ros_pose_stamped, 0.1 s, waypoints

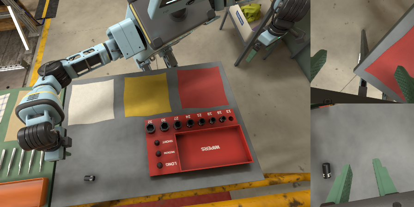R 361 -692 140, -5 -14 -99, -93 38 0, 34. L 477 222 203, 0 0 -100, 0 -100 0, 110. Base. Camera 655 -416 775, -37 18 -91, 55 84 -6
right_pose: {position: {x: 0.3609, y: -0.6924, z: 0.1399}, orientation: {x: 0.557, y: -0.828, z: 0.042, w: 0.060}}
right_gripper: {position: 0.0343}
left_pose: {position: {x: 0.4773, y: 0.2223, z: 0.2026}, orientation: {x: 1.000, y: 0.000, z: 0.001, w: 0.001}}
left_gripper: {position: 0.1100}
base: {forward: 0.0000, left: 0.0000, turn_left: 0.000}

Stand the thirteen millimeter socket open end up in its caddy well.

right_pose: {position: {x: 0.3612, y: -0.6930, z: 0.1320}, orientation: {x: 0.558, y: -0.827, z: 0.037, w: 0.063}}
left_pose: {position: {x: 0.4774, y: 0.2225, z: 0.2017}, orientation: {x: 1.000, y: 0.000, z: 0.000, w: 0.000}}
base: {forward: 0.0002, left: 0.0003, turn_left: 0.001}
